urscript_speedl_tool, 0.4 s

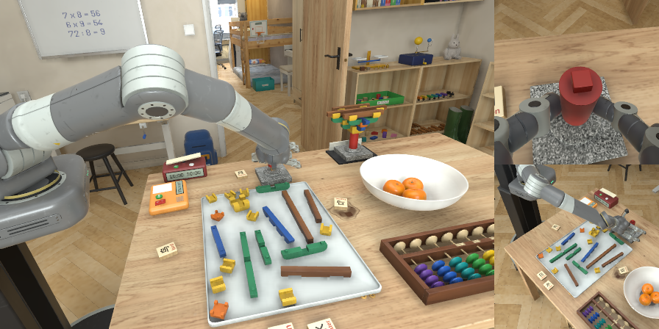R 60 472 964, 3 63 77, 100 -2 -2, 29, tips 0 -26 176, 30 94 176, 0 26 178, -30 95 176. Base. Camera 552, -3 45 89, 100 7 0

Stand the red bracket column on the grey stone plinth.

speedl(in_tool([-0.015, -0.001, 0.014, 0.00, 0.00, 0.00]), a=5)
rq_move(232)
set_thumb([0.000, 0.000, 0.000])
set_index([0.000, 0.000, 0.000])
set_middle([0.000, 0.000, 0.000])
set_ring([0.000, 0.000, 0.000])
set_base([0.000, 0.000, 0.000])
